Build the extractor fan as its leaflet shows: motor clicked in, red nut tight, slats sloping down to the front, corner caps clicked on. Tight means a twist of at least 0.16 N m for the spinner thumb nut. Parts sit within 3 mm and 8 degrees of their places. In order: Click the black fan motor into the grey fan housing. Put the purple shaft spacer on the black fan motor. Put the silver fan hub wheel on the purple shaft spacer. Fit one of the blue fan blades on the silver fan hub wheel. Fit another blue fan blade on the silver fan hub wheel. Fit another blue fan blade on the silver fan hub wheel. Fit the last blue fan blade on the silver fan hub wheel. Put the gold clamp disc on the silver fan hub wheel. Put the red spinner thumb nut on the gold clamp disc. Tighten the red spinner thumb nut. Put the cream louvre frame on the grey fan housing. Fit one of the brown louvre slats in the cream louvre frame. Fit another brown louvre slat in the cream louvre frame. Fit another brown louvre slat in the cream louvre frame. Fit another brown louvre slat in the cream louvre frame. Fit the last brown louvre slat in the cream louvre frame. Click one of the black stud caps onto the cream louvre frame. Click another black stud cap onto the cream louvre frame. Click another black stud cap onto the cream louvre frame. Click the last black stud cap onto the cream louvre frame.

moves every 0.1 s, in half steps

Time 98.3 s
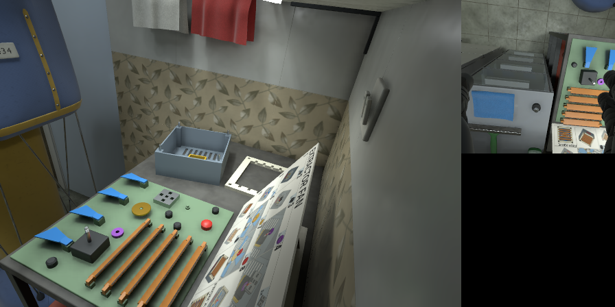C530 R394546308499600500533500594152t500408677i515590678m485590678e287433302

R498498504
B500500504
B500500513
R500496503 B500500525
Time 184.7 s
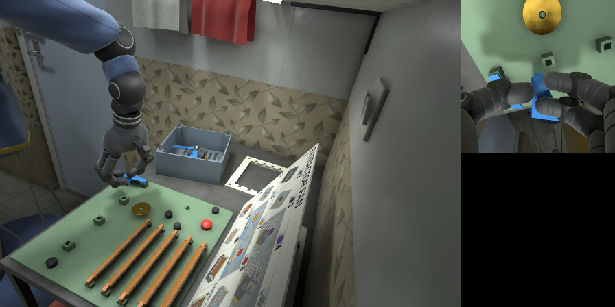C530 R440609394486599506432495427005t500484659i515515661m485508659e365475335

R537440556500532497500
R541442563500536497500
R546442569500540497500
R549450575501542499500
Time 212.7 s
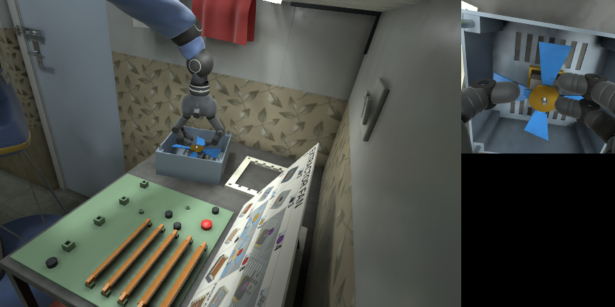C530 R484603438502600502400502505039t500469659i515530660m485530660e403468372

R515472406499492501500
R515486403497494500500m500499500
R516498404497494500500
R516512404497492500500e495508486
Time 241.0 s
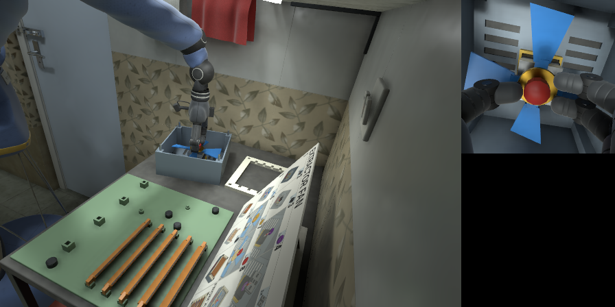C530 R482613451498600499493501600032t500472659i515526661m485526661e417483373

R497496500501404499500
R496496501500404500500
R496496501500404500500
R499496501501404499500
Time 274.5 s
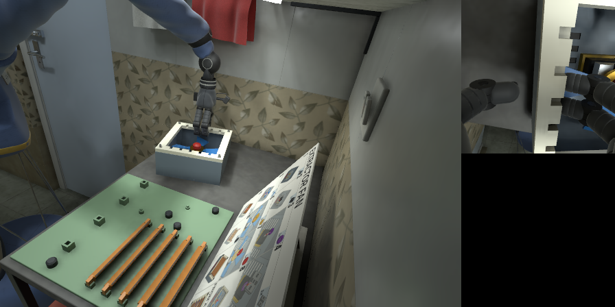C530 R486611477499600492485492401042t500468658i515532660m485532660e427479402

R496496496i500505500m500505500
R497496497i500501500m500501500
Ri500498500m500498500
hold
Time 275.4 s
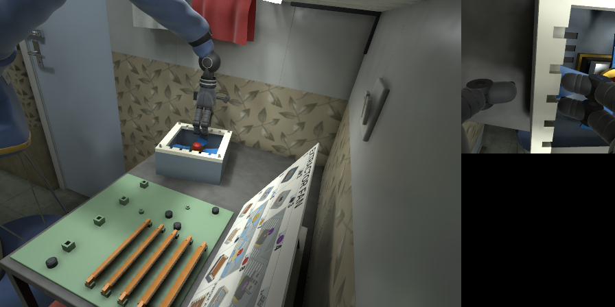C530 R486610476499600492485492401046t500465658i515534660m485534660e426478401

R496470496
R496464490
R498460477
R498460463500502497500
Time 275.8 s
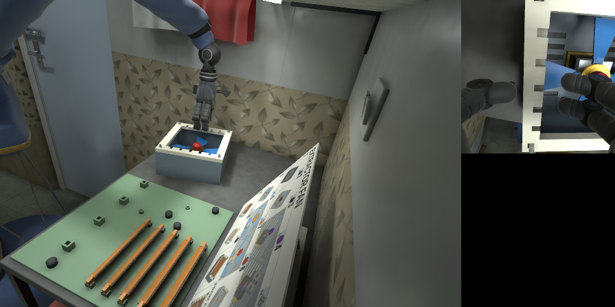C530 R486603472499600492485492401046t500465658i515534660m485534660e423475398

R497466442499502496500e480504447
R498476422499502496500e479510434
R499486407499504496500e474514426
R500492398497504494500
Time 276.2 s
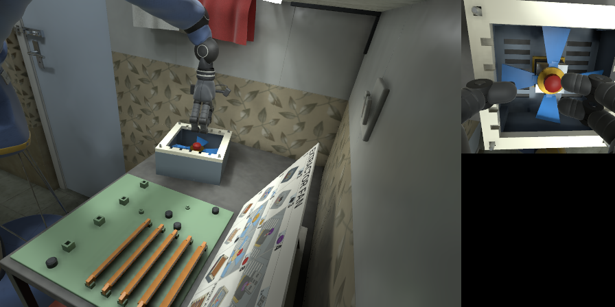C530 R486599454503600493482493402046t500465658i515534660m485534660e417476383

R498496397496504493500
R498496394497504491500e461506433
R498498394497502491500e452492444
R498496394496504493500e455498444
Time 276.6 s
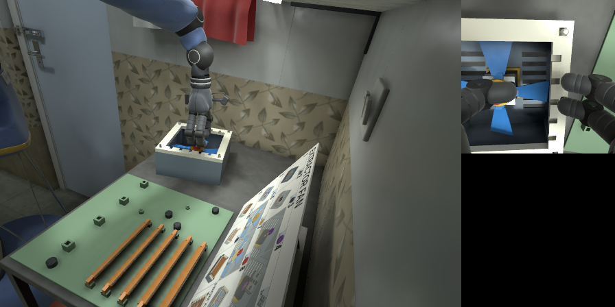C530 R487599431508599492480494402046t500465658i515534660m485534660e407477366

R500496395497504494500e459514437
R500498392497504494500
R500502392496504493500
R500504395497504491500
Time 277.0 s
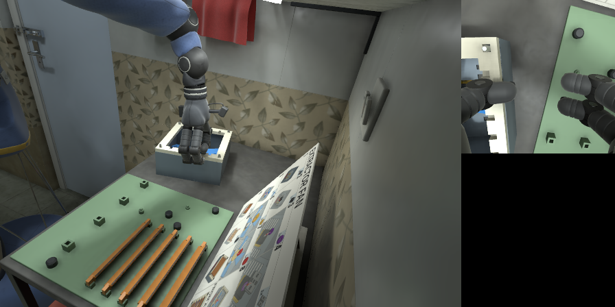C530 R488600407513599491477494403046t500465658i515534660m485534660e396480351

R500508395497504491500
R500512395496504493500
R500514395496504493500
R500516395497502491500
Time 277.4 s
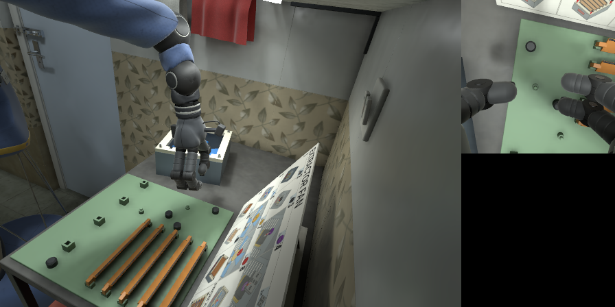C530 R489603384518598490474495404046t500465658i515534660m485534660e385484340

R498516397499502493500
R498516397499504493500
R500516398499504493500
R500514395497504491500
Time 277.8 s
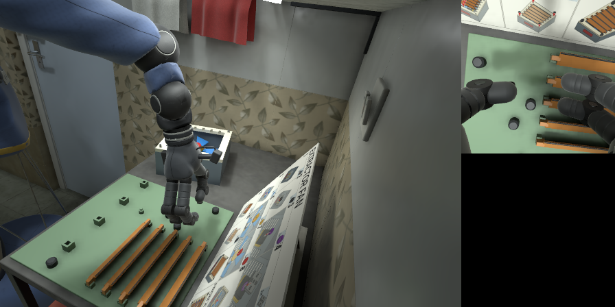C530 R490608360522597490472496404046t500465658i515534660m485534660e375486332

R500514398497504491500
R498514402499504493500
R498512414497502494500
R499510426497502494500
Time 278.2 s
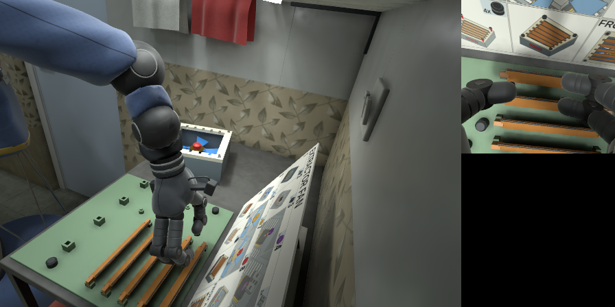C530 R490612339526596488470497405046t500465658i515534660m485534660e368486328

R498506446499502496500
R498502463499502496500
R498500480
R496498493
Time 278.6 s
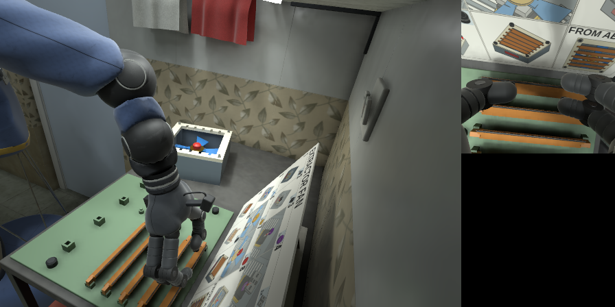C530 R490613332528595488469497405046t500465658i515534660m485534660e365487326

hold
hold
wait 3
R500496503
hold
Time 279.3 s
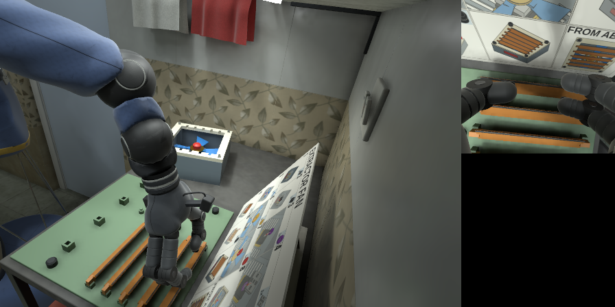C530 R490613332528595488469497405046t500465658i515534660m485534660e365487326

hold
hold
Rt500496503i500504503m500503503
Rt500477510i500523511m500523511
Rt500448510i500554512m500554512
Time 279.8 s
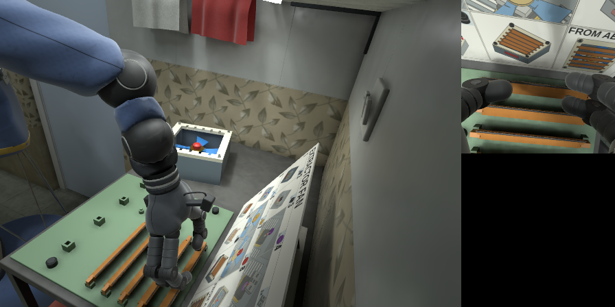C530 R491613332528595488469497405070t500453665i515546667m485545667e365487326

Rt500430499i500568502m500568502
Rt500441490i500558492m500559492
Rt500465488i500533489
Rt500486493i500518491m500518491
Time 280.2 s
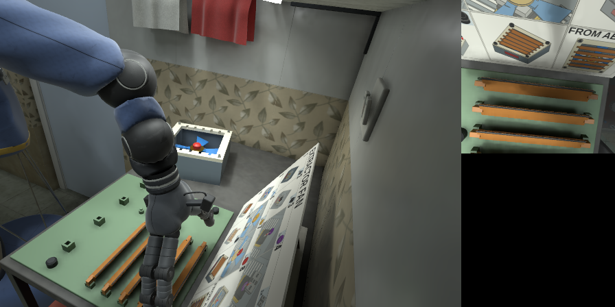C530 R491613332528595488469497405152t500386660i515612664m485612664e365487326

Rt500493496
hold
R497502500
R497508500
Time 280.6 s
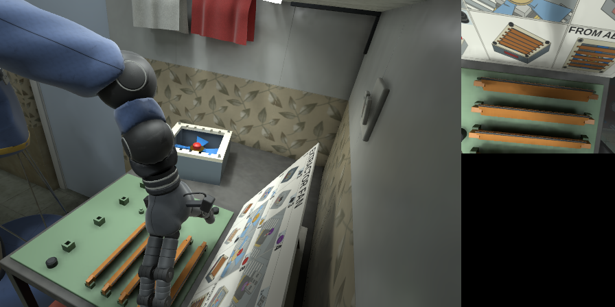C530 R491614332528595488469497405152t500381657i515618660m485618660e365487326

R497518500
R499530499
R499536499
R499534501
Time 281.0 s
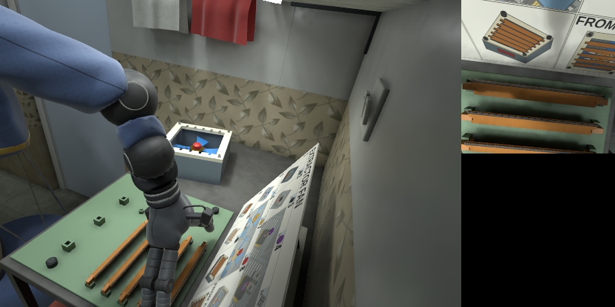C530 R491620332528595488469497405152t500381657i515618660m485618660e367490325

R499524501
R497510500
R497502500
Re506516494
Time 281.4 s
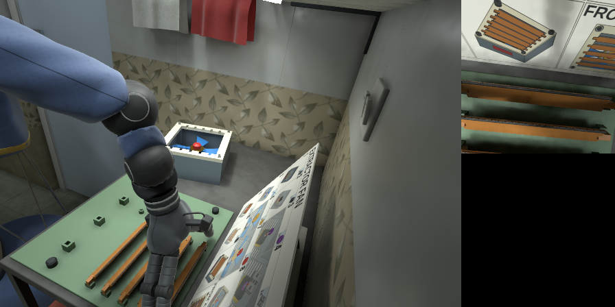C530 R491624332528595487469497405152t500381657i515618660m485618660e369492325

hold
hold
R499496501501500501500t500509508i500491506m500491506
Rt500513511i500487509m500487509
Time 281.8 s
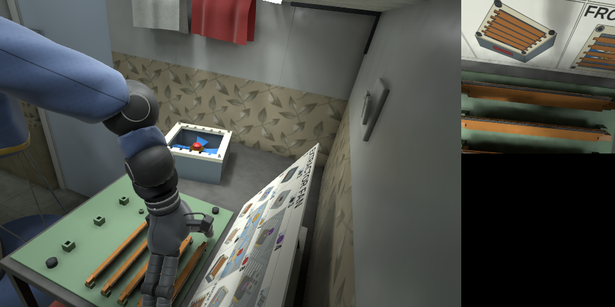C530 R491624332528595488469497405152t500385660i515614663m485614663e369493325

Rt500513510
Rt500506505i500491506m500491506
Rt500501500i500497502m500497502
Rt500501501i500497502m500496502
Rt500502501m500497501
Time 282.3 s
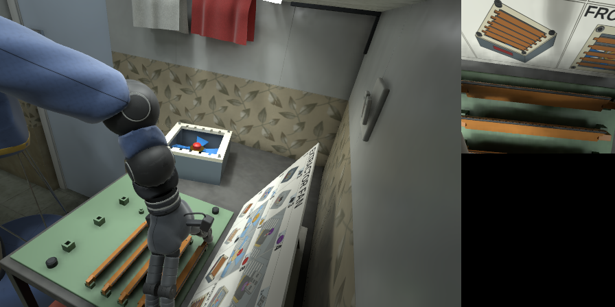C530 R491624332527595488469497405152t500392666i515604670m485606669e369493325

Rt500503502i500497501m500496502
R497494500
hold
R496492501t500503502
R497492503
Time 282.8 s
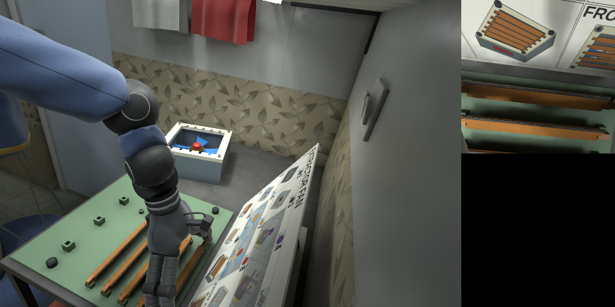C530 R491624332527595488469497405152t500393667i515601671m485605669e368492325

R499492501
hold
hold
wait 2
R497494500
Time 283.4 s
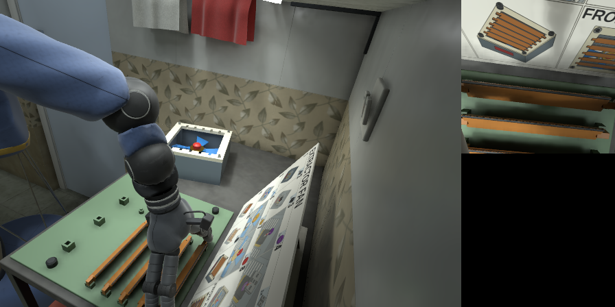C530 R491623332527595488469497405152t500393667i515601671m485606669e368492325

R497488500
R497484503
R496476507
R495470515499500499500
